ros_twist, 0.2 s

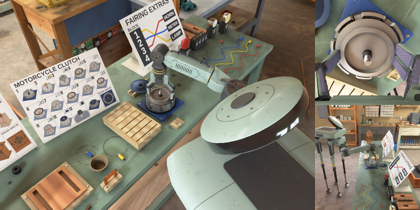R 745 -95 892, 0 -1 -100, -64 -77 1, 106. Base. Camera -126 379 1837, 62 -32 -72, -47 -88 -1

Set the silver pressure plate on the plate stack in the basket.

twist: {linear: {x: 0.002, y: 0.002, z: -0.005}, angular: {x: 0.00, y: 0.00, z: 0.00}}
gripper: {position: 0.117}
cmd_vel: {linear: {x: 0.000, y: 0.000}, angular: {z: 0.00}}
